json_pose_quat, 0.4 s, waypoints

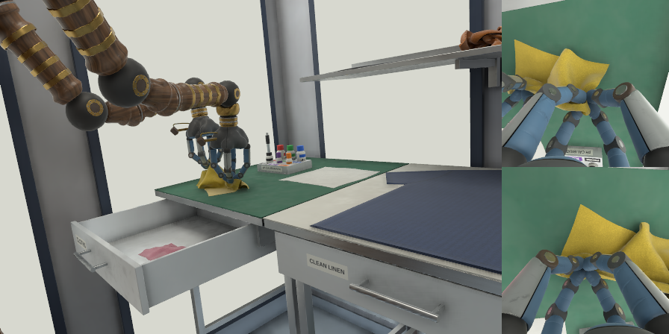R 706 123 840, 0 12 -99, 71 70 9, 6, tips 0 -15 175, 9 -4 173, 0 11 174, -12 0 174. L 718 265 874, 0 -12 -99, -63 77 -9, 5, tips 0 14 174, 12 2 173, -1 -10 173, -9 1 172. Base. Camera 1 -883 1083, 61 77 -17, 77 -63 -11
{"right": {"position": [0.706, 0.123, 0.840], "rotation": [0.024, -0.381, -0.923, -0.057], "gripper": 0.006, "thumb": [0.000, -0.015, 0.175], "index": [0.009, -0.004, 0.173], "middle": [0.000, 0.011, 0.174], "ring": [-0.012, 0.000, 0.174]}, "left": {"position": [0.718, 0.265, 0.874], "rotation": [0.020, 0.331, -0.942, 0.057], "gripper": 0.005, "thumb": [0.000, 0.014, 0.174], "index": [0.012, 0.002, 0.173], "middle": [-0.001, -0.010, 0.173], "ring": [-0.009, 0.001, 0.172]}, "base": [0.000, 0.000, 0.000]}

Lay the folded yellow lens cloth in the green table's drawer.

{"right": {"position": [0.706, 0.122, 0.840], "gripper": 0.007, "thumb": [0.000, -0.018, 0.176], "index": [0.016, 0.000, 0.176], "middle": [0.000, 0.015, 0.176], "ring": [-0.015, 0.000, 0.176]}, "left": {"position": [0.717, 0.265, 0.874], "gripper": 0.000, "thumb": [0.000, 0.002, 0.166], "index": [-0.008, 0.000, 0.159], "middle": [0.000, 0.009, 0.160], "ring": [0.009, 0.000, 0.160]}}
